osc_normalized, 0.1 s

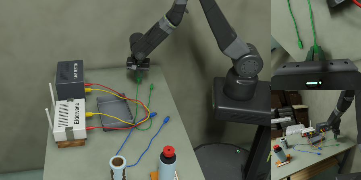R 551 -36 58, 0 -14 -99, 100 4 0, 14. Base. Camera 345 1195 939, 14 -78 -61, -98 -18 0

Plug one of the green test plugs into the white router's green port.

[0.055, 0.090, 0.049, -0.006, -0.003, 0.172, 1.00, 0.000, 0.000, 0.000]
